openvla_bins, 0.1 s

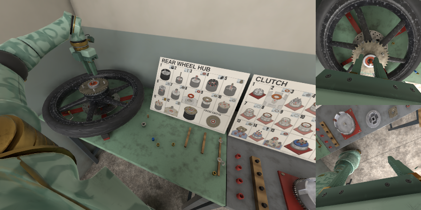R 522 251 15, 0 70 71, 82 40 -40, 110. L -348 -175 626, -1 71 71, 92 28 -27, 30. Base. Head 35 45. Camera 529, 0 -71 -71

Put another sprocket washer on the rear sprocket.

128 128 128 128 128 128 255 145 135 120 128 128 128 70 128 128 128 128 128
